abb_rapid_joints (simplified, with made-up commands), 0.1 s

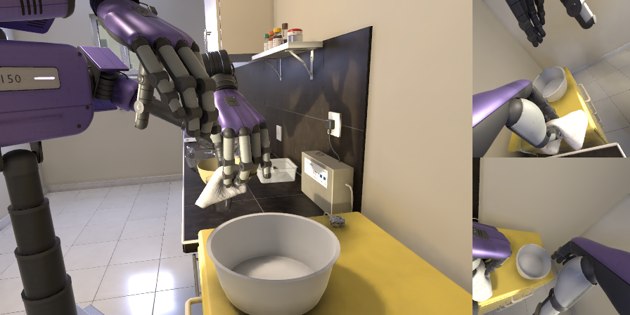R joints 102 13 -79 90 -116 94 -107, 801 29 1293, 0 0 -100, 100 0 0, 168, tips 26 -18 216, 37 182 218, 7 183 219, -22 184 213, -49 181 180. L joints 55 33 -35 107 53 -93 17, 781 237 1111, -3 1 -100, -86 51 3, 13, tips 25 -53 218, 36 -89 220, 7 -97 220, -22 -88 213, -49 -155 191. Torso joints 550. Camera 1265 -392 1367, -57 78 -25, 81 58 -4
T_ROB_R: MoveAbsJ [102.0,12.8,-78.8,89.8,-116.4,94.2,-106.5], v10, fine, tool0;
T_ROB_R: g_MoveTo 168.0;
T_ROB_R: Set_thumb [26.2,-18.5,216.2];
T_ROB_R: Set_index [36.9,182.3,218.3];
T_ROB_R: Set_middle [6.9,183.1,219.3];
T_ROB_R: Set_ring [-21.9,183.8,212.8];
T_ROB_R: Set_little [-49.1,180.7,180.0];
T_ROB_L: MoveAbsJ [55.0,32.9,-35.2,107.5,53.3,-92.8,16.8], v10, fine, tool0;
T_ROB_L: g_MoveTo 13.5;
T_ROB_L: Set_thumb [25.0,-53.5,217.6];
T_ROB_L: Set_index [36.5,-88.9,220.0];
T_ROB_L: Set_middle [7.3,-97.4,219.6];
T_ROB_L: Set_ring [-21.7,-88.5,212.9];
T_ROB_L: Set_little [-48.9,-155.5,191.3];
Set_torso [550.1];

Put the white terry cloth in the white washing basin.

T_ROB_R: MoveAbsJ [102.0,12.7,-78.8,89.7,-116.3,94.2,-106.6], v10, fine, tool0;
T_ROB_L: MoveAbsJ [55.0,32.4,-35.3,107.7,52.1,-91.8,17.1], v100, fine, tool0;
T_ROB_L: g_MoveTo 0.3;
T_ROB_L: Set_thumb [29.2,-81.8,209.3];
T_ROB_L: Set_index [35.5,-72.5,213.8];
T_ROB_L: Set_middle [7.8,-88.3,215.5];
T_ROB_L: Set_ring [-21.7,-89.0,212.8];
T_ROB_L: Set_little [-48.2,-155.6,191.6];
